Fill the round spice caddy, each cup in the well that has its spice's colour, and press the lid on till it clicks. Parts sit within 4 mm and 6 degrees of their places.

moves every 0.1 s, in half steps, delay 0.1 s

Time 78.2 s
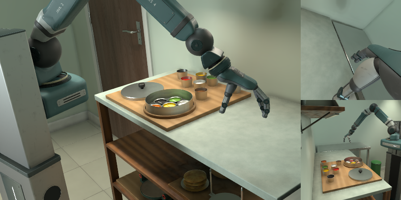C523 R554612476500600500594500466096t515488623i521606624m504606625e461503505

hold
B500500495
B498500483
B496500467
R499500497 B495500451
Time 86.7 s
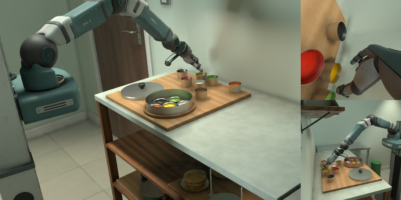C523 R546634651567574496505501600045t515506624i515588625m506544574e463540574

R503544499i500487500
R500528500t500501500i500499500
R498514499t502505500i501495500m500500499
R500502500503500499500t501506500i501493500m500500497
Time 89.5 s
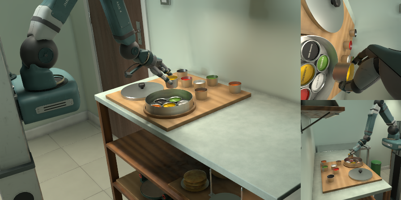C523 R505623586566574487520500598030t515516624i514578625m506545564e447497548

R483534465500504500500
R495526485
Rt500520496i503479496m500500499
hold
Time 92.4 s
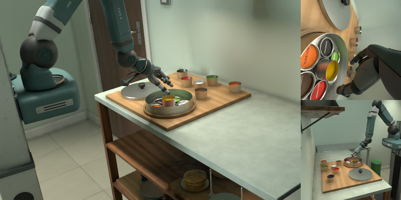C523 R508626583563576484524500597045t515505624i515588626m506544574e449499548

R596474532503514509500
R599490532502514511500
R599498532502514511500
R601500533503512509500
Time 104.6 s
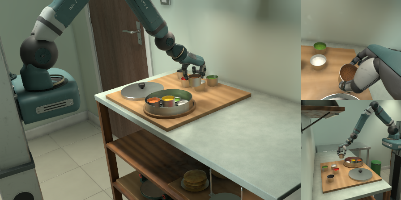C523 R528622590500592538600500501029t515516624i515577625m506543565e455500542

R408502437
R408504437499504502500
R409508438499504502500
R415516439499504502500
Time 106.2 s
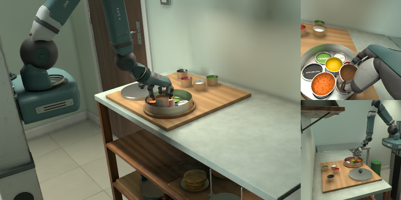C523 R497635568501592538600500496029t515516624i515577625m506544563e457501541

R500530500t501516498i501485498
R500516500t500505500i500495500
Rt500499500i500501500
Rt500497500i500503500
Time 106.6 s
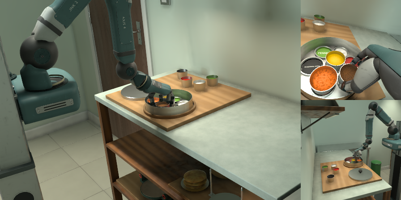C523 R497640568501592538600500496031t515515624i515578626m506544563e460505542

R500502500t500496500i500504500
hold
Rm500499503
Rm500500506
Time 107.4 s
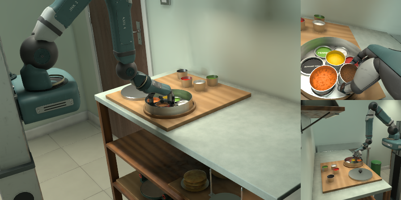C523 R497640568501592538600500496036t515511624i515582626m506543571e460505542

Rm500500502
R500496500
R500478500
R502456501t500494500i500506500
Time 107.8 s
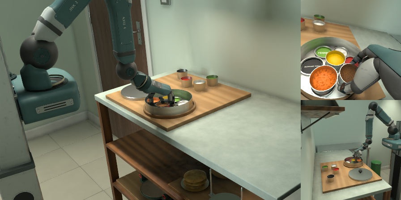C523 R497640568501592538600500496037t515511624i515582626m506543574e459503542

R511432512501500498500
R526418526503498499500
R546434550503496499500
R564460571504496501500
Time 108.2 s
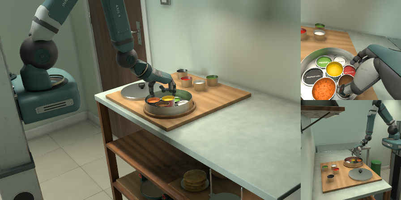C523 R501625572501592539600500497045t515506624i515588626m506543574e448494538

R576484581504496501500
R576496584504496501500
R576500584506496499500
R576502584506498499500
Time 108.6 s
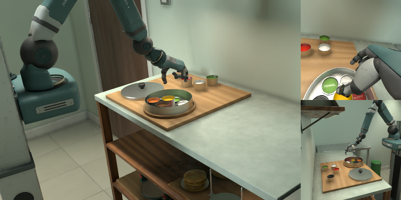C523 R516622589499591542600500500045t515505624i515588626m506543574e452499544

R578504582506498499500
R578504582506498499500
R576502581506500499500
R578502582506500499500
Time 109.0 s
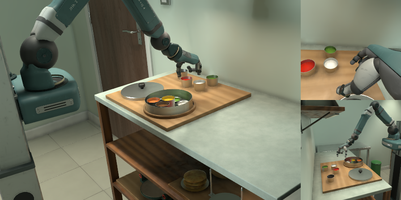C523 R533622607499589545600500502045t515505624i515588626m506543574e459509551

R578504582506500499500
R579506581506500499500
R577514579506500499500
R571524573506500499500
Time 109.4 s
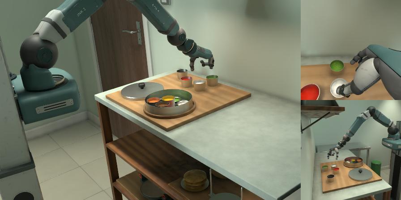C523 R549623625498588548600501503045t515505624i515588626m506543574e466523559

R550536552
R527540528
R512528508
R504510501
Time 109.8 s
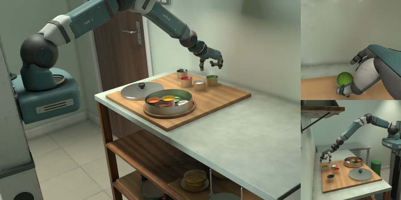C523 R558630635498587549600501503045t515505624i515588626m506543574e470536563

hold
hold
hold
hold
R501520498
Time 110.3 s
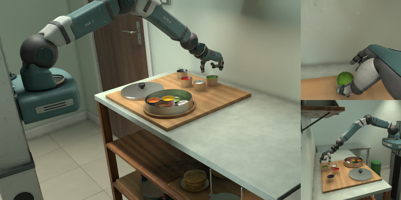C523 R558630634499587550600500503045t515505624i515588626m506543574e471536563

R501542498t500507500i500495500
R501552498t500513500i500489500
R500546500i500489500
R498528499t500510500i500489500
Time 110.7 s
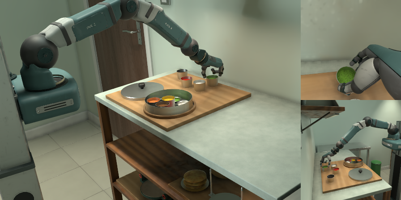C523 R558640634499587550600500503033t515514625i515580626m506543574e472543564

Rt500502500i500497500
Rt500509499i501490499m500500497
Rt501517497i502483497
R500502500i502482497m500500497
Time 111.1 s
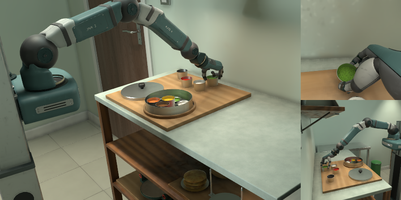C523 R558641634499587550600500503031t515515625i515579626m506544572e472543564

Rt501521496i502479496m500500497
R500498500i502479496m500500497
R500480500m500500497
R500456500m500500497
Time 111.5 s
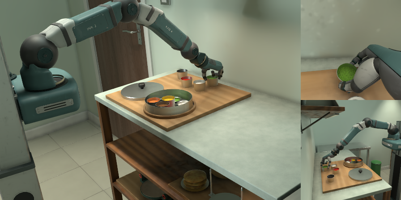C523 R558640634499587550600500503030t515516624i515578626m506544568e472542564

R495424497
R484408487m500500497
R460424466
R435454445500502500500
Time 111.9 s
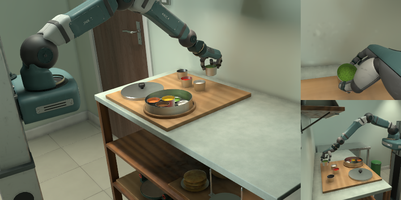C523 R554624631499587550600500502030t515516624i515578626m506544565e468527560

R420480433m500501498
R415496429
R414502431499502502500
R414502431
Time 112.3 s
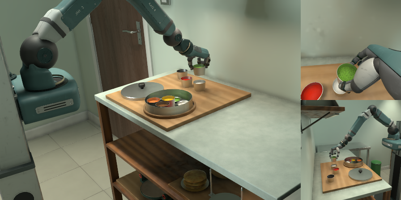C523 R537621616500586550600499501030t515516624i515578626m506545563e460511554

R412502430499502502500
R412504430
R415510429500502500500
R420516436500502500500
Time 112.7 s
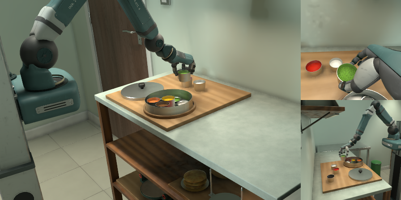C523 R519622601501586550600499499030t515516624i515578626m506545563e453502548

R443526453499502502500
R465532472
R483524489
hold
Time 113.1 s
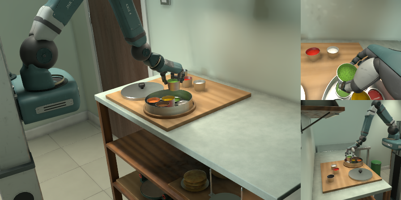C523 R510627594501587550600500498030t515516624i515578626m506545563e453501548

hold
hold
R502518501
R500538500
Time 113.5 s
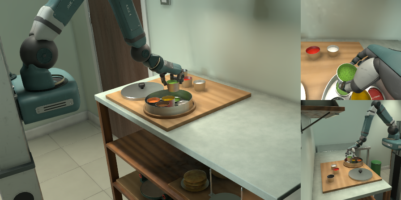C523 R510628594501587550600500498030t515516624i515578626m506545563e454502548

R500548500
R500546500
R500540500
R498532499t501516498i501484498
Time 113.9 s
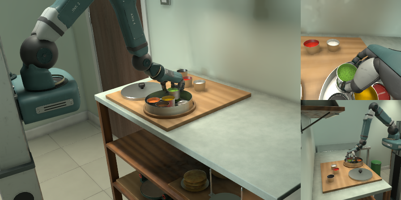C523 R510638594501587550600500498030t515516624i515578626m506545563e460510552

R500516500t500505500i500495500
Rt500499500i500501500
Rt500497500i500503500
Rt500496500i500504500
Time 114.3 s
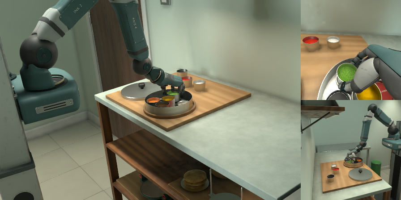C523 R510640594501587550600500498034t515514625i515581626m506545563e461511553

hold
Ri500501500m500499503
Rm500500506
Rm500500506
Rm500500506
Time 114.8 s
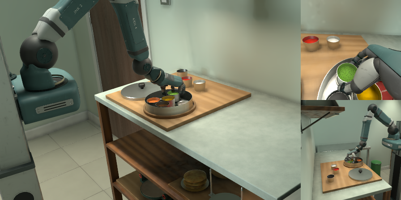C523 R510640594501587550600500498037t515511625i515583626m506544567e461511553

Rm500500505
Rm500499504
Rm500500503
R500496500
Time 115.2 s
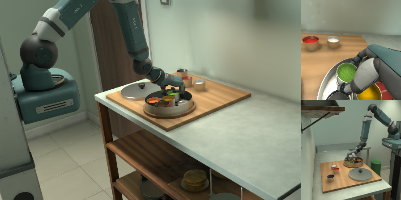C523 R510640594501587550600500498037t515510625i515583626m506543573e461511553

R500480500
R501458503t500495500i500505500
R503432517496494499500
R508418539491486499500
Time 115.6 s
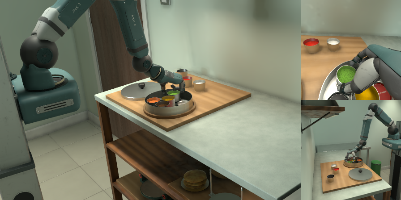C523 R510634595501587550600500499041t515508625i515585626m506544574e456505550

R516434570487478498500
R520460597484472499500
R523482611482468498500
R522494615482468498500
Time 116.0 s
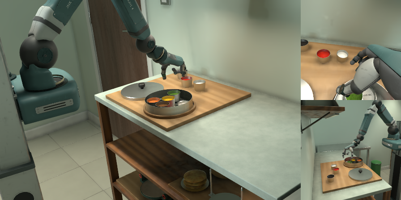C523 R513622610494591540599500516045t515506625i515588626m506544574e451503553

R522500615483468496500
R522502615484468495500
R521502617484466492500
R521502614485466490500
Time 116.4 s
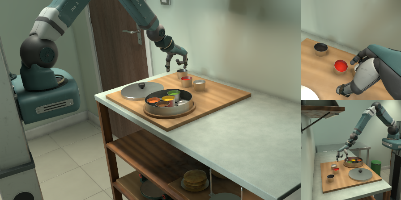C523 R518622634489596525592501539045t515506625i515588626m506544574e453513564

R521502614487468491500
R521504614487468491500
R519512613488468490500
R518524603491470489500
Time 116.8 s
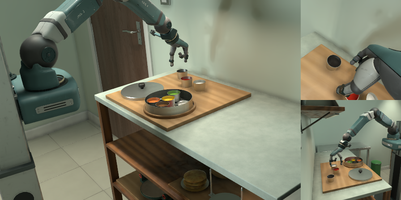C523 R523623657490599511580501560045t515506625i515588626m506544574e456530575

R514534574494480491500
R509538542
R503526517501498498500
hold
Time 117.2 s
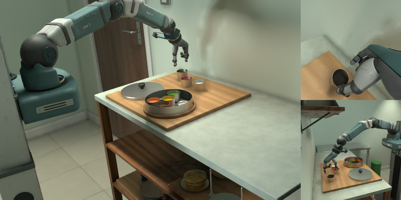C523 R525630671494600506572501569045t515506625i515588626m506544574e458547581

R500502500
hold
R500504500
R500520500
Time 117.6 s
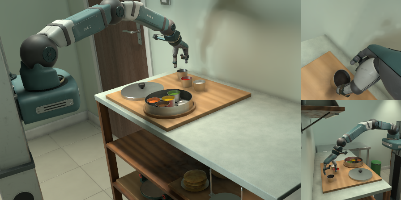C523 R525630671494600506572500569045t515506625i515588626m506544574e458547581

R501540498t500505500i500496500
R501550498t500511500i500490500
R501546498t500511500i500490500
R500528500t500510500i500490500
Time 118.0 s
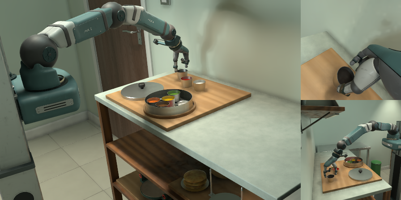C523 R525638671494600506572500569035t515512625i515581626m506544574e458553582

Rt500500499i500497500
Rt500507499i501491499m500500498
Rt501515498i502484497m500500497
Rt501517497i502483496m500500497
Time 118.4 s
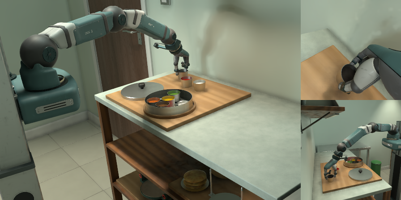C523 R525641671494600506572500569031t515515624i515577626m506544573e458554582

Rt502522496i502480496m500500497
R500496500m500500497
R500480500m500500497
R499456497i502480496m500500497
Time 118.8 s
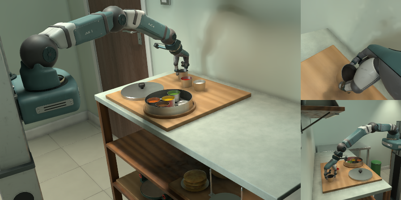C523 R525640671494600506572500569029t515516624i516577625m506544569e458553582

R499428494
R495410485m500500497
R483420457500502500500
R469444427500504500500m500500497
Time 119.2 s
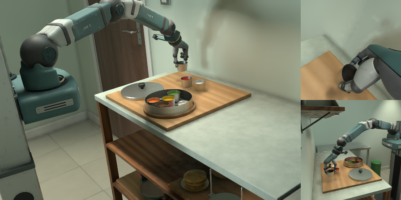C523 R525625669494600507572499569029t515516624i516577625m506544566e456536578

R462472408500506500500
R460492401499506502500
R459502399499506502500m500501499
R459502399499506502500
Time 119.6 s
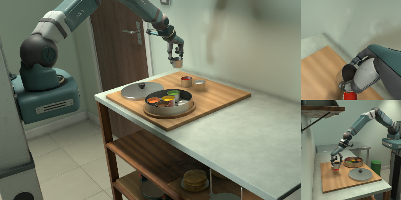C523 R517620649495600507575499566029t515516624i516577625m506544564e451516569

R460502397499506502500
R460502397499508502500
R459502399499508502500
R460502397497508501500
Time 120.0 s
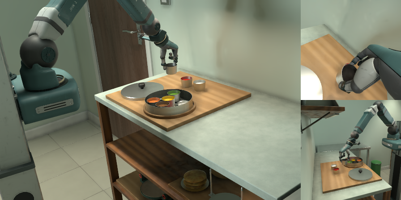C523 R508620628495600508578499562030t515516624i516577625m506545563e447503559

R460502397497508501500
R462504398499510502500
R462510401499510502500
R465518408499510502500
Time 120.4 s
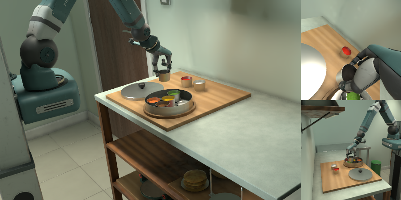C523 R499621607495600508582499557030t515516624i516577625m506545563e443495550

R475530433499508502500
R486534462
R495524485
hold
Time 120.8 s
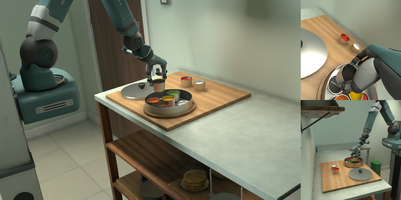C523 R494627595495600508585500553030t515516624i516577625m506545563e444496548

R501500498500500500500
hold
R502504501
R500518500
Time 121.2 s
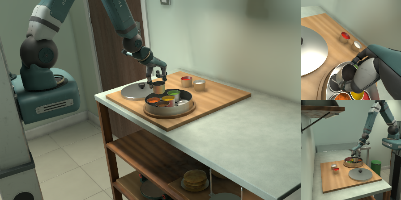C523 R494627595495600508585500553030t515516624i516577625m506545563e444496549

R499534502
R499544502
R499546502
R500540500t503521497
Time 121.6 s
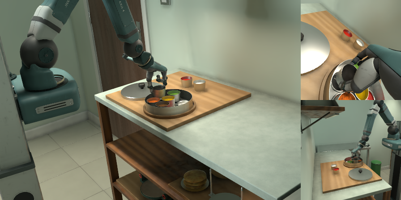C523 R494635595495600508585500553030t515516624i516577625m506545563e450501553

R500530500t502516498i501485498
R500516500t500505499i500495499
R498506499t499499500i500501500
Rt499497500i500503500
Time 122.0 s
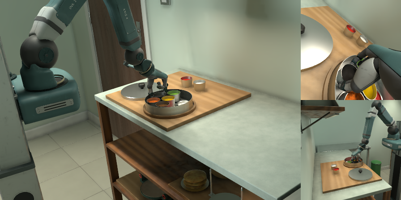C523 R494640595495600508585500553031t516515624i515578625m506545563e452504555

Rt500495500i501504500
Rt500496500
Rt500498500i500502500m500499503
Rm500499507
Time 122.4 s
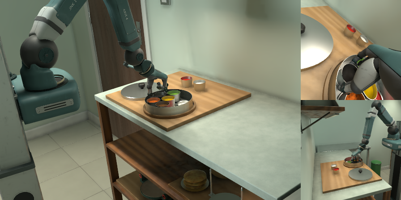C523 R494640595495600508585500553037t515511624i516582625m506545563e452505555

Ri499501500m500498507
Rm500500506
Rm500500505
hold
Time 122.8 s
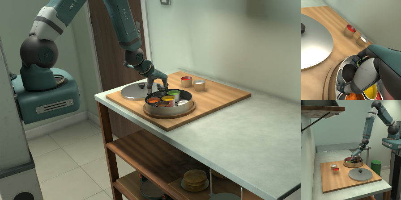C523 R494640595495600508585500553037t515511624i515583625m506543571e452505555

hold
R500480500
R502458501498498499500t500495500i500506500
R507442504496488492500
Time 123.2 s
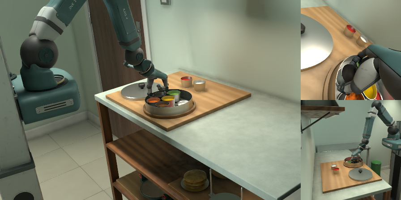C523 R494637595495600508585500553037t515510624i515583625m506543574e450502553

R516436513492480487500i500504500
R532446524488474482500t500498500
R546462532486472481500
R556480539487472480500
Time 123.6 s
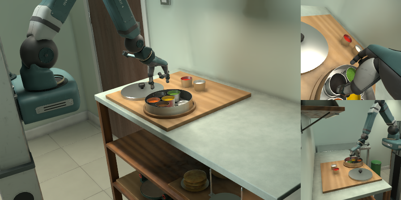C523 R499626598505600501575496566045t515506624i515588625m506543574e445497550

R562490541485472478500
R563498542487472477500
R563502542485472478500
R563504542485472478500
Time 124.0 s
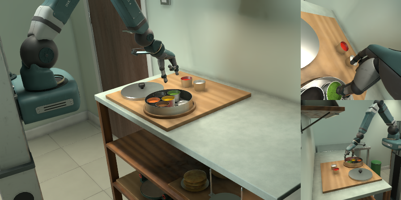C523 R513624607521598493559493580045t515505624i515588625m506543574e450502554

R565502543485472478500
R565504543484474477500
R565506543484474477500
R565512543484474477500
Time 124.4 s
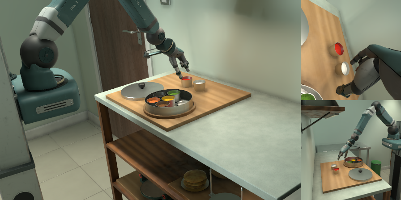C523 R527624615538592488541495591045t515505624i515588625m506543574e455510558

R563518542485476478500
R547528531491484485500
R528532519497492491500
R513520509
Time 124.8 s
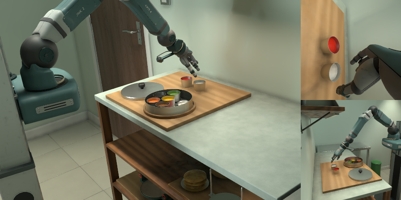C523 R539629623551585486527500596045t515505624i515588625m506543574e461520563

hold
R499500502500500500500
hold
hold
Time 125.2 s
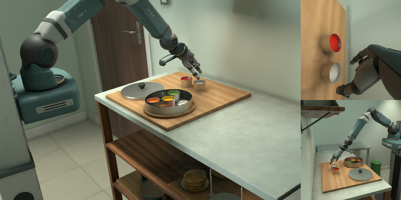C523 R541630624552584486526500597045t515505624i515588625m506543574e461521563

R498522499
R498542499t500506500i500494500
R500550500t500512500i500488500
R500544500i500488500
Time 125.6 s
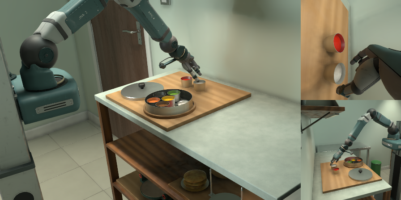C523 R540636624552584486526500596040t515508624i515585625m506543574e463526565

R498526499t500510500i500494500
R498510499t501501500
Rt501508499i501489499m500500498
Rt502515498i502481497m500500497
